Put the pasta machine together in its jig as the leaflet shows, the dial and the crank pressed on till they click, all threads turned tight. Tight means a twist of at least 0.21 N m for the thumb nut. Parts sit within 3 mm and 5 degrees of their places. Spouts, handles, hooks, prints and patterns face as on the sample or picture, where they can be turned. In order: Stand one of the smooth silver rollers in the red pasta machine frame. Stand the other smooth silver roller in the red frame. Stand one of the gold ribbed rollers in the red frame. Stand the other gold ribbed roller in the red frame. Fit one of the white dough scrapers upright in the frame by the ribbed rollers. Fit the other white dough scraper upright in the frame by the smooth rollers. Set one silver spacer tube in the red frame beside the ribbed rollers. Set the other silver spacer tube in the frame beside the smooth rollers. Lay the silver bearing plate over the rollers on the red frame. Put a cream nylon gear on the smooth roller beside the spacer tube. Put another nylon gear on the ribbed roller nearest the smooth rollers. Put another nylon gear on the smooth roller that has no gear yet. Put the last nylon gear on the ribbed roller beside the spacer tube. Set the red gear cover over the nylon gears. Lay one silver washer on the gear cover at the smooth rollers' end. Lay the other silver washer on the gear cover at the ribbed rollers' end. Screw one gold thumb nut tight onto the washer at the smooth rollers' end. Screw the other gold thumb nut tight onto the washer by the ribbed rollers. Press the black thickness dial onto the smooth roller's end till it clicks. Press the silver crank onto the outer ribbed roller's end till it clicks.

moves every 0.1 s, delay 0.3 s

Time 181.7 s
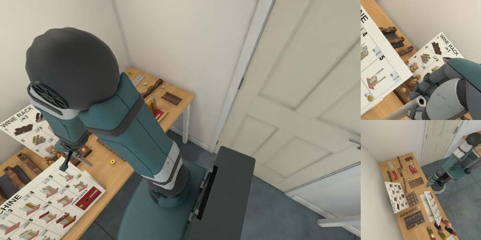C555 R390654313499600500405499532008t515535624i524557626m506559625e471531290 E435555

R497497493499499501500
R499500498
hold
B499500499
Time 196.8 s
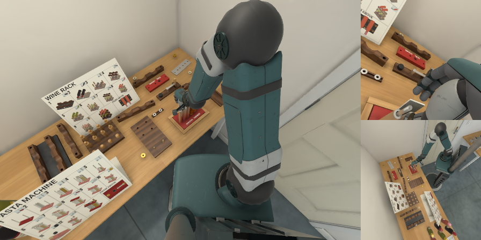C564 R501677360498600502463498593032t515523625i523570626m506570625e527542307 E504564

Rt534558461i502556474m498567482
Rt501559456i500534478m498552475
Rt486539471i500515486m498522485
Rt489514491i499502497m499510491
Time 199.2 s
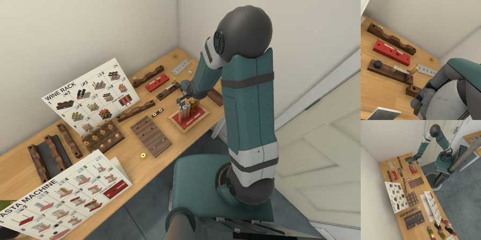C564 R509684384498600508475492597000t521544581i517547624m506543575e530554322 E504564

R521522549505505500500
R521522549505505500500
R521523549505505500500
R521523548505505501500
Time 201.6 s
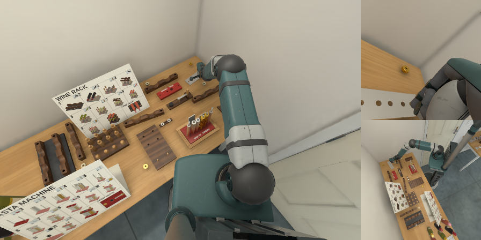C564 R533711442499597524495476597000t521544581i517547624m506543575e541600345 E504564

hold
hold
hold
R499499500
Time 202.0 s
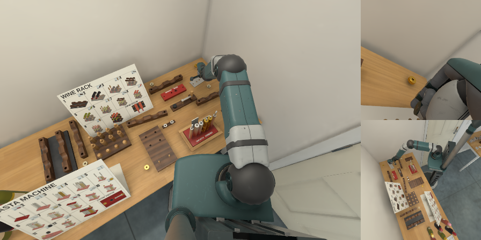C564 R533711443499597525496475597000t521544581i517547624m506543575e542600346 E504564

hold
hold
hold
hold
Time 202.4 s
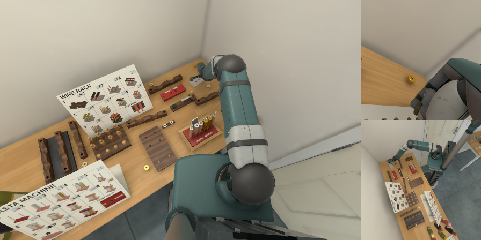C564 R533711443499597525496475597000t521544581i517547624m506543575e542600346 E504564

R499495501 B500500500
R499492502
R498497502
R498506501
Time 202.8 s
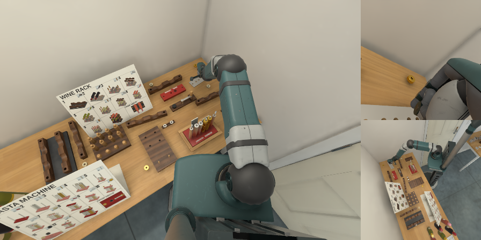C564 R533710443499597525496475597000t521544581i517547624m506543575e542599345 E504564

R499507500
hold
hold
R494508494500499500500
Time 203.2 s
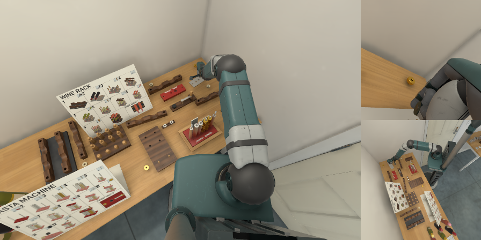C564 R533711444499597524495475597000t521544581i517547624m506543575e541600345 E504564

R487517489500498500500
R482525484500497500500
R481526483500497500500
R486526487500497500500
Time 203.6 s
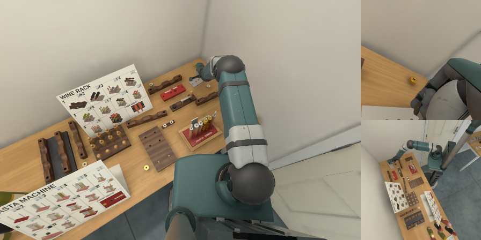C564 R530714441498597524494476597000t521544581i517547624m506543575e540602346 E504564

R492523493
R498518498
R500512500
R500506500
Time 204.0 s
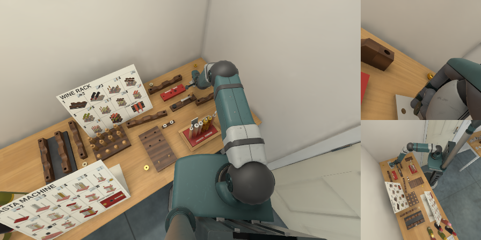C564 R525725436498597524490476597000t521544581i517547624m506543575e537608346 E504564

Ri500498500
hold
Ri500501500
hold
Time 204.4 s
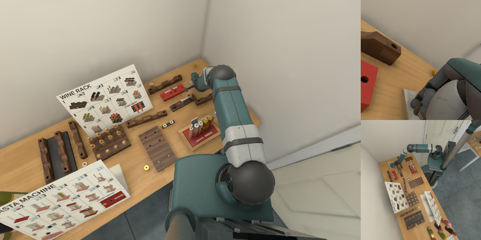C564 R524727437497597525491475596000t521544581i517547624m506543575e537611346 E504564

Ri500502501
R499502502
R496501505500499500500i499503501
R490501510
R486501515500498500500i499504501
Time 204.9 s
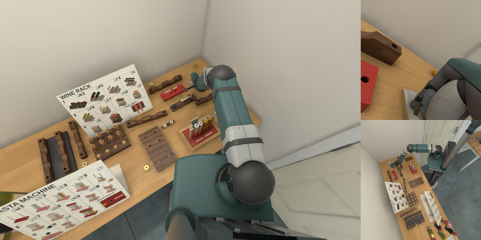C564 R524727437497597525491475596000t521544581i518546624m506543575e537611346 E504564

R484501519500498500500i499504501
R484501520500498500500i499504501
R486500518500498500500
R489500515
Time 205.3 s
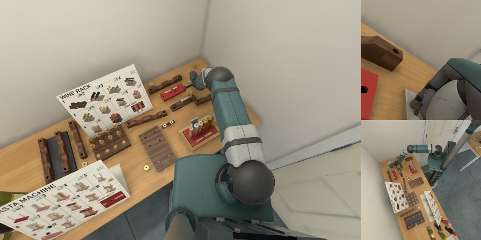C564 R520727441497597525489475596000t521544581i517546624m506543575e535616346 E504564

R494500509i499505502
hold
Ri499505502
hold
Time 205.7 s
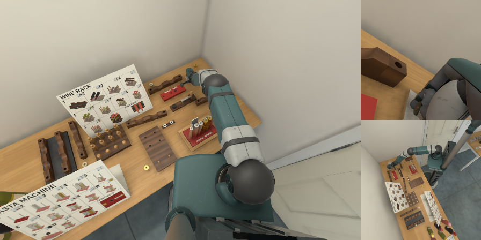C564 R515727448497597524486476596000t521544581i517547624m506543575e534623345 E504564

hold
R501490501i500501500
R504481501i500501500
R513475503500502500500i500499500
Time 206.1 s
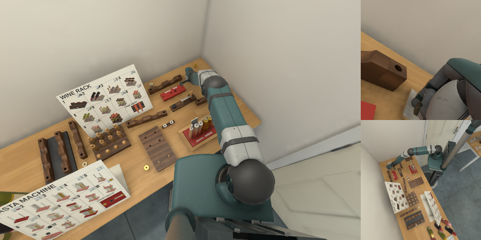C564 R515727448496597524486475596000t521544581i517550625m506543575e534623345 E504564

R523477505500504500500
R532478507500505500500i500501500
R536479508500505500500
R532482506500505500500
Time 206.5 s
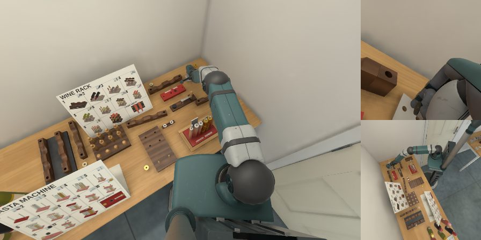C564 R518720449497597525488475596000t521544581i517548625m506543575e536614346 E504564

R523488504
R513494503500502500500
Ri500499500
hold
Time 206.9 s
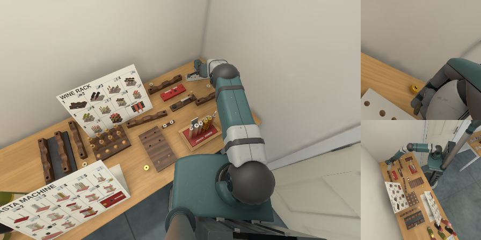C564 R531712452498597525495475597000t521544581i517548624m506543575e541608346 E504564

hold
Rt500501502i500502501
Rt499499517i499517504m499501511
Rt497481537i500533504m498513533
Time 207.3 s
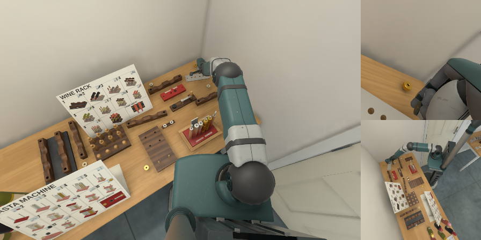C564 R533711452499597525496475597000t521544581i517548625m506543575e542608346 E504564

Rt495453539i504546500m499544546
Rt496448524i505540497m501557536
Ri506528495m502540515
Rt499483498m502524502
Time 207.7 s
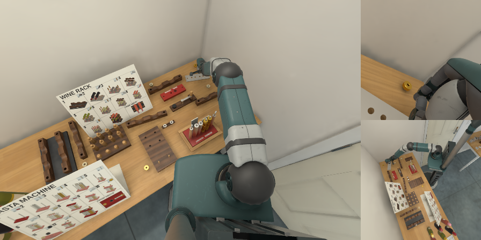C564 R533711452499597525496475597027t518526618i518578629m504558610e542608346 E504564

hold
hold
hold
R496492496499499500500t500512502i501492501m500492500
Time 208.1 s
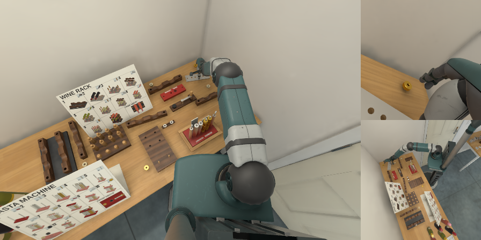C564 R533711452499597525496475597096t515488623i523604625m507604626e542608346 E504564

R491485491499498500500i500488501m500489500
R482485482498497500500t500513501m500489500
R473491474497495500500t500503499i500496498m500496499
R465494467497494499500t500501500i500501499m500495500
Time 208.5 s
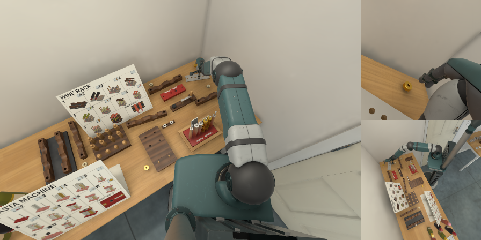C564 R532708451499597524495476597085t515497625i524596627m507598626e541604346 E504564

R460494463496493499500t500502500i500498500m500496500
R458494460496493500500t500504500i500499500m500498500
R458494459496492500500t500503500i500497500m500498500
R458494459496492499500t500502500i500499500m500497500
